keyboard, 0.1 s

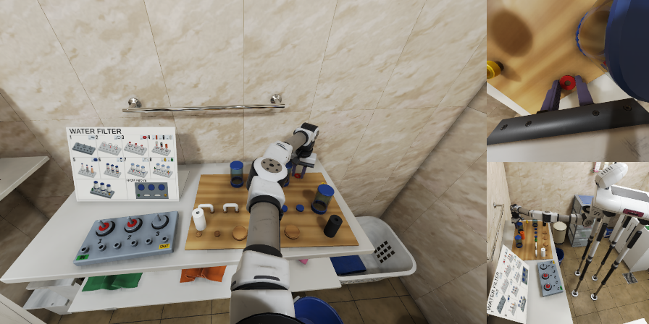R 254 593 639, 0 100 -1, -93 0 37, 29. Base. Head 20 39. Camera 1433, 0 63 78, 100 0 0

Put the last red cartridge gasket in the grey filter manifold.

> r11 x8
